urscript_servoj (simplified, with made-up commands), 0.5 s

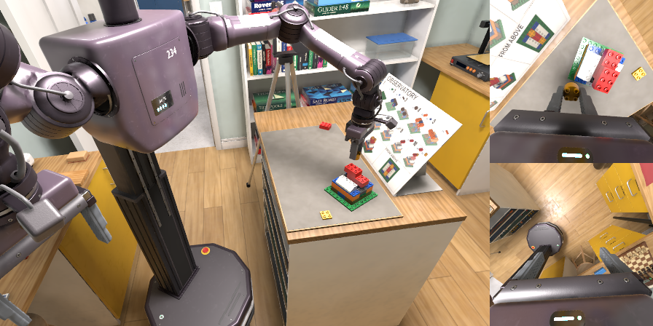R joints 29 137 -17 129 -77 43 115, 283 -418 1248, 0 0 -100, 0 -100 0, 110. L joints 92 46 -118 68 -65 11 -84, 556 375 950, 1 0 -100, -30 -95 0, 30. Torso joints 849. Base. Camera 595 -483 1557, -39 68 -62, 90 44 -8
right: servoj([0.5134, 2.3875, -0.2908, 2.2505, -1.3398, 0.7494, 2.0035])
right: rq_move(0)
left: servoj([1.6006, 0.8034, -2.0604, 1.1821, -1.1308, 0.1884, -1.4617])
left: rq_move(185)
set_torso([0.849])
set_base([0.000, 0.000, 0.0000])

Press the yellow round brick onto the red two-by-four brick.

right: servoj([0.5165, 2.3882, -0.2909, 2.2527, -1.3403, 0.7505, 2.0043])
left: servoj([1.6145, 0.5776, -2.0498, 1.0774, -1.1725, 0.2409, -1.5695])
left: rq_move(217)
set_base([0.000, 0.000, -0.0001])
